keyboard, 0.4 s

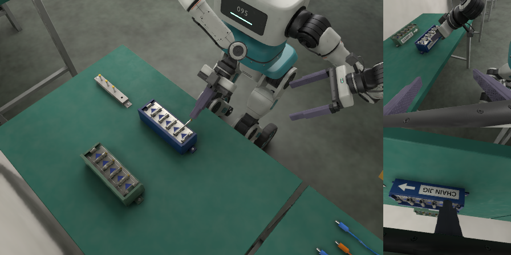R 3 864 572, -56 59 -58, 73 0 -69, 0. L 329 783 575, -78 61 11, 19 6 98, 128. Base. Camera 1790, -1 86 52, 100 1 0

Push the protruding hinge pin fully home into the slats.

R> a1 f2 s1 k7 j6
